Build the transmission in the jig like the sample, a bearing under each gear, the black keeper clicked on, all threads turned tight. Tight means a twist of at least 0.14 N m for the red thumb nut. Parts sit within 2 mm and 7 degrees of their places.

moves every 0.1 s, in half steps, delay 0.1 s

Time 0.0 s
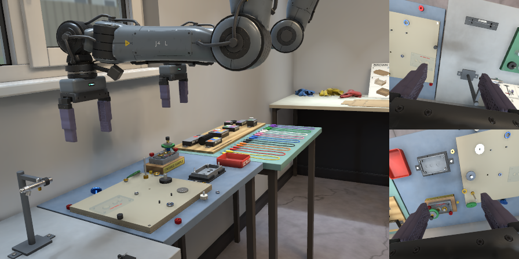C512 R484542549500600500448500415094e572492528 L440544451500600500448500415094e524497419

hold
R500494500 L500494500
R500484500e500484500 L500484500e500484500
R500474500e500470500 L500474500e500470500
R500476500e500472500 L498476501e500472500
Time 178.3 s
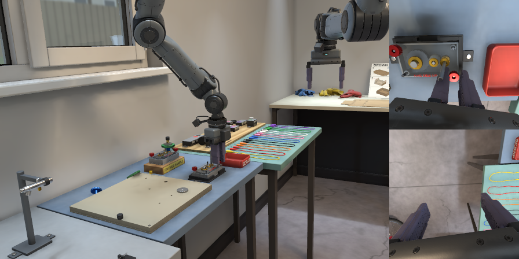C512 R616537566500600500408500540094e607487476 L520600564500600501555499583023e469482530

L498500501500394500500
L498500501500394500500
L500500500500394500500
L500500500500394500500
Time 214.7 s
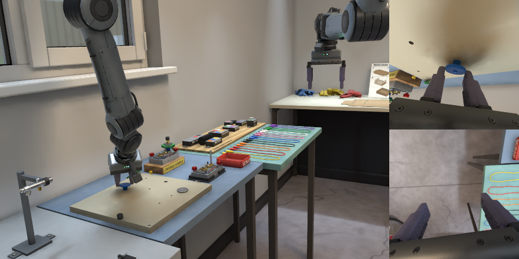C512 R616537566500600500408500540094e607487476 L440599524479579557406499466046e446473461

hold
L500498500
L500484500
L500474500
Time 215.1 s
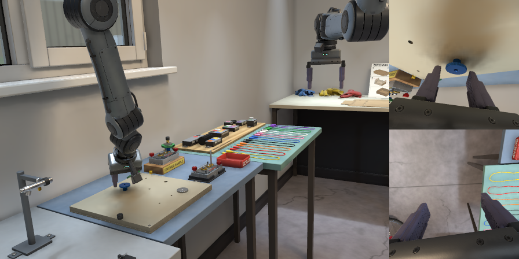C512 R616537566500600500408500540094e607487476 L440599524479579557406500466048e445472460

L498480496487500495500e461470503
L503490496473500490500
L500494496466502489500
L503498492465502487500
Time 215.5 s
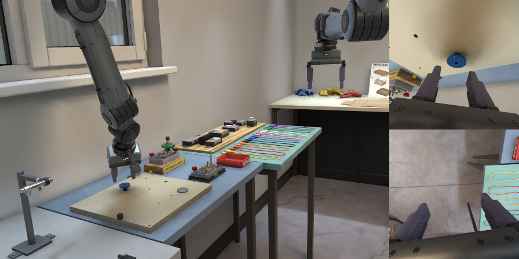C512 R616537566500600500408500540094e607487476 L440595523483587546406499466048e436465462

L503498492465502487500
L504498494463502486500
L503498496463502486500
L501500497464502488497
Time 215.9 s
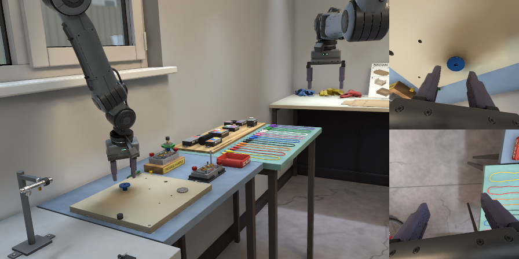C512 R616537566500600500408500540094e607487476 L441594522492597521405500468048e429461470

L500506496469502490500
L500510496476500491500
L501508497487500495500
L502502499
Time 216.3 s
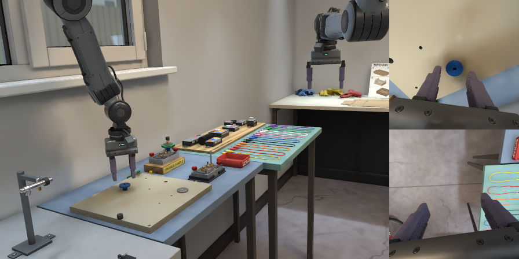C512 R616537566500600500408500540094e607487476 L441595521500600501405500469045e429464478

hold
hold
hold
hold
L500516500
